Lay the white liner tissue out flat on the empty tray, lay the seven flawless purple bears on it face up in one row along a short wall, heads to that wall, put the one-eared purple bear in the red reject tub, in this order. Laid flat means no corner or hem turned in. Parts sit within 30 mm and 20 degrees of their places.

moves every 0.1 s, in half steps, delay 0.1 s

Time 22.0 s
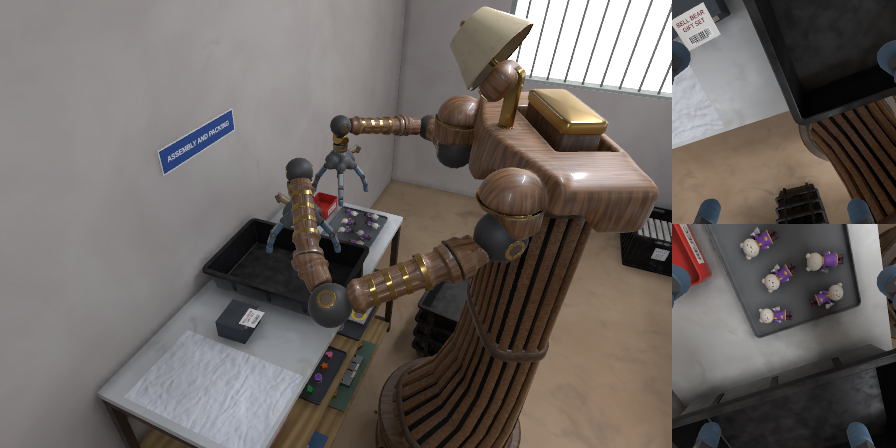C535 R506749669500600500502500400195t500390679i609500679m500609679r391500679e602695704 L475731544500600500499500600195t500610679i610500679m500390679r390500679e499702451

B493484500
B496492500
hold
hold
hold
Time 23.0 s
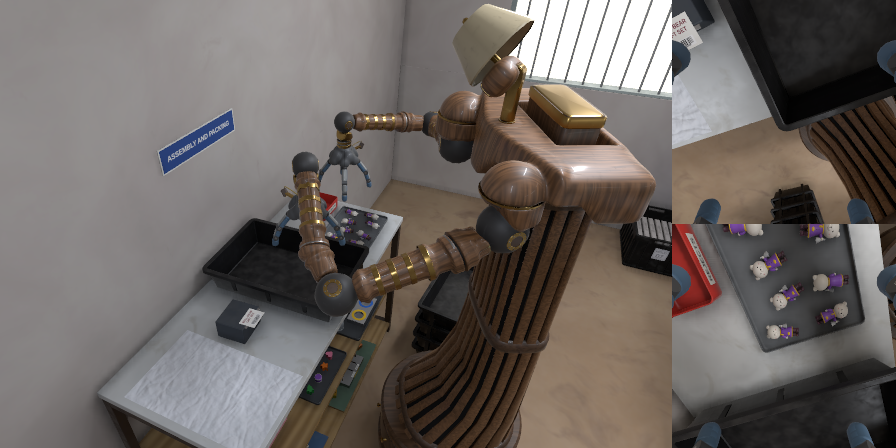C535 R509750677500600500502500400195t500390679i609500679m500609679r391500679e606695712 L479731552500600500499500600195t500610679i610500679m500390679r390500679e502702459

hold
L498506476501516502500t500494500i494500500m500506500r506500500e501476466
L492514452502534506500t500489500i489500500m500511500r511500500e505450427
L487520426502548509500t500489500i488500500m500512500r512500500e515434395
L484526410502558509500t500491500i489500500m500511500r511500500e525418385
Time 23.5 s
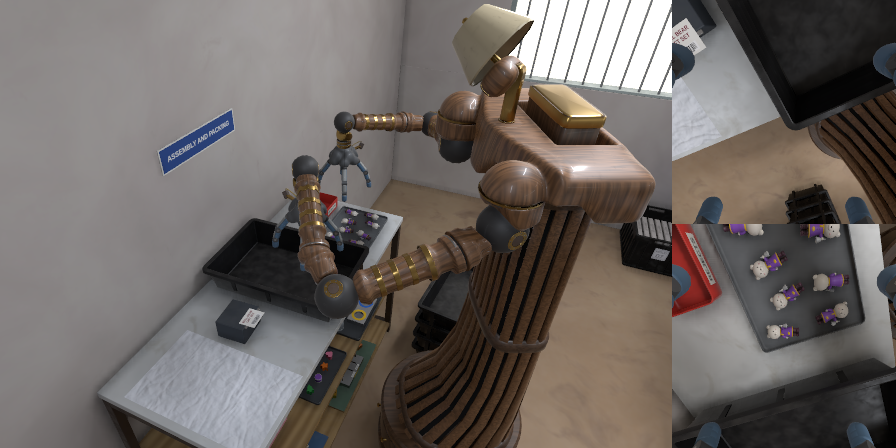C535 R509750677500600500502500400195t500390679i609500679m500609679r391500679e606695712 L477733547498600500511500599188t500604679i604500679m500396679r396500679e503697451

L482530401502564509500t500494500i489500500m500511500r511500500e538434385
L482530401500566510500t500495500i489500500m500511500r511500500e548478400
L482532404500564510500t500494500i489500500m500511500r511500500e555508409
L483532406499564511500t500493500i489500500m500511500r511500500e557510418
L483530406496564514500t500492500i489500500m500511500r511500500e560506421
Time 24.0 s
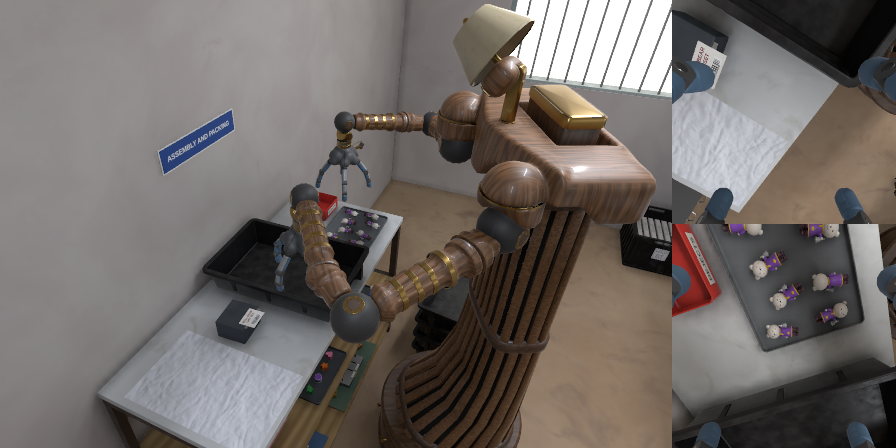C535 R509749676500600500502500400195t500390679i609500679m500609679r391500679e606696712 L472741522490599505565503576159t500592679i587500679m500413679r413500679e514686422

L483530406496564514500t500492500i489500500m500511500r511500500e565512424
L482530404494564515500t500491500i488500500m500512500r512500500e568524432
L482530404493564513500t500491500i488500500m500512500r512500500
L483532406491564515500t500491500i488500500m500512500r512500500
L482532404490564516500t500491500i488500500m500512500r512500500e567500446
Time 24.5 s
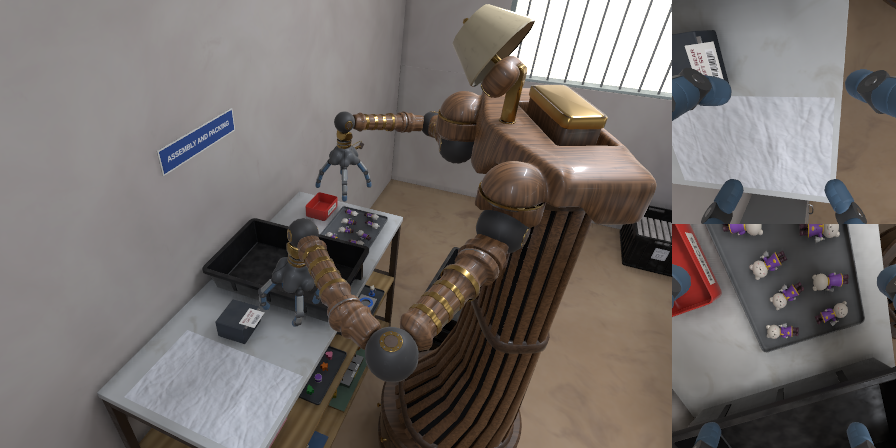C535 R509749676500600500502500400195t500390679i609500679m500609679r391500679e606696712 L466750497482598509596516524129t500579679i570500679m500430679r430500679e533690401

L483532406488562517500t500491500i488500500m500512500r512500500e567492449
L483530406488562517500t500489500i488500500m500512500r512500500e564494456
L487536405488562517500t500488500i487500500m500513500r512500500e567498459
L493542408487562518500t500488500i487500500m500513500r513500500e565498463
L501552415484562518500t500488500i487500500m500513500r513500500
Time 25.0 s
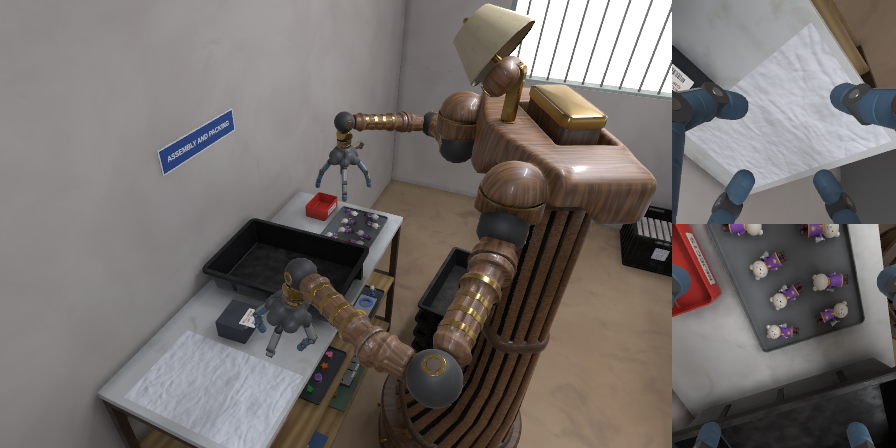C535 R509749676500600500502500400195t500390679i609500679m500609679r391500679e606696712 L460759471473595513589530464096t500564679i552500679m500448679r447500679e552689387

L508560421482562519500t500487500i487500500m500513500r513500500
L517568432482560519500t500487500i494500500m500506500r506500500
L523576440482558519500t500487500i494500500m500506500r506500500e559514481
L523582448484552518500t500487500r504500500e547516488
L515580457486540514500t500493497i486500495m500514495r514500495e532522495
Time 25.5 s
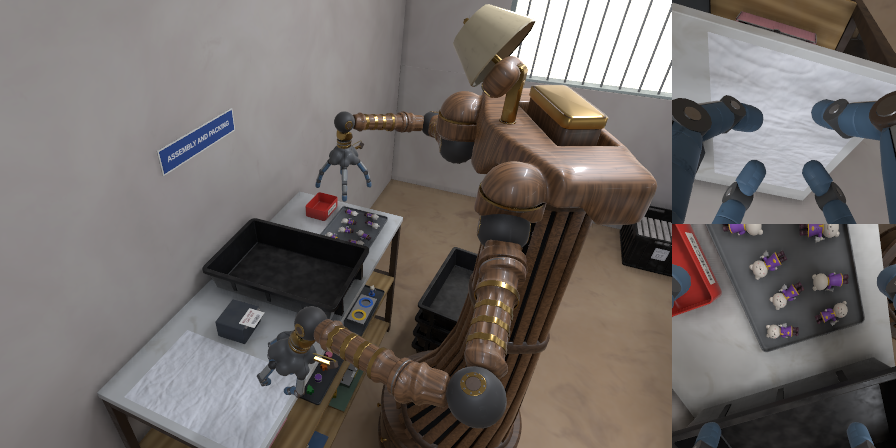C535 R509749676500600500502500400195t500390679i609500679m500609679r391500679e606696712 L462777452465592516548533418062t500544679i538500679m500462679r462500679e570692379

L502566478492522509500t500498500i498500500m500502500r502500500e508526504
L493548495t500496499i495500498m500505498r505500498
L494526502t500486495i485500493m500515493r515500493
Lt500499500i504500501m500496501r497500501
Lt500502502
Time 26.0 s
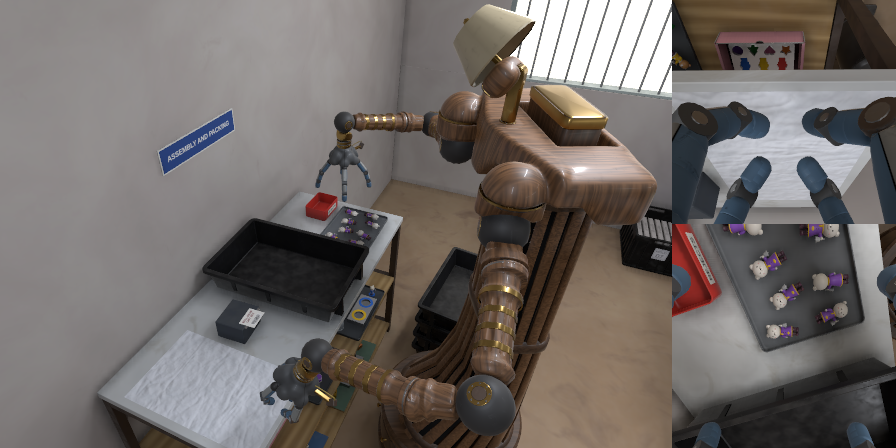C535 R509749676500600500502500400195t500390679i609500679m500609679r391500679e605696712 L462793446461591518528530409041t500532677i528500676m500472676r472500676e574698380

Li512500505r488500505
hold
hold
hold
L503496500
hold
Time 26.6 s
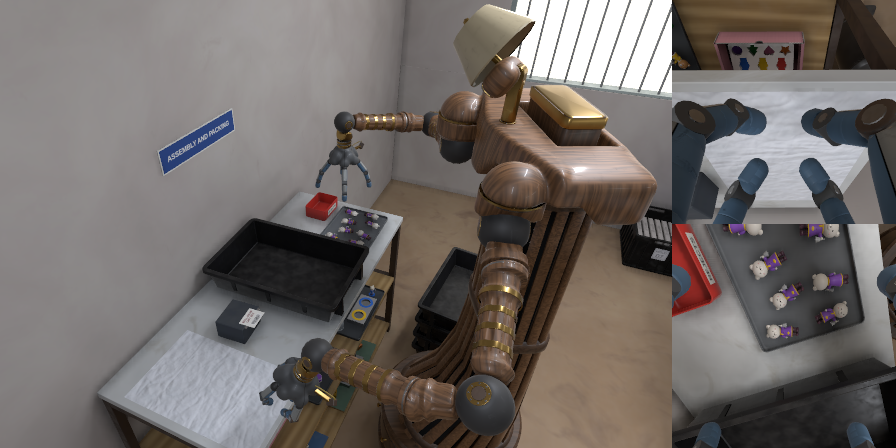C535 R509749676500600500502500400195t500390679i609500679m500609679r391500679e605696712 L463793446461591517529530409049t500534679i534500679m500465679r466500679e574698380

L502498499
hold
hold
L491506505503500507500
L478514510508500517500
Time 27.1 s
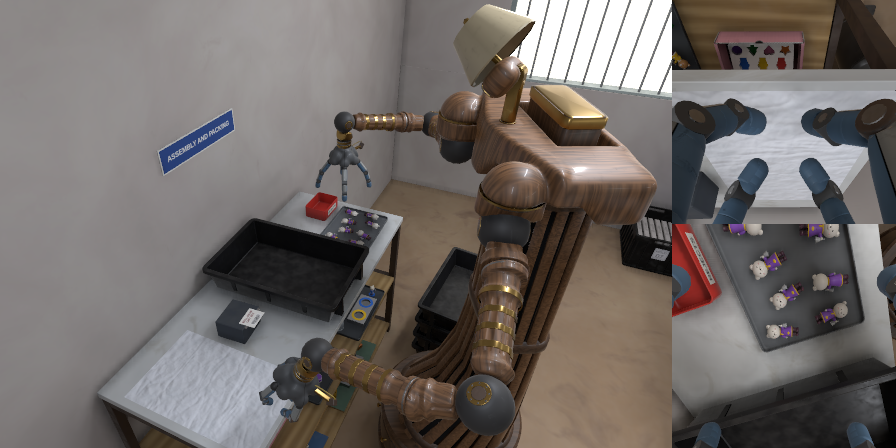C535 R509749676500600500502500400195t500390679i609500679m500609679r391500679e606696712 L462792446461590518528530409049t500534679i534500679m500465679r466500679e574697380

L467524516513500526500
L459528520514500533500
L455532521515500534500
L455532521516500536500
L460530517515498534500
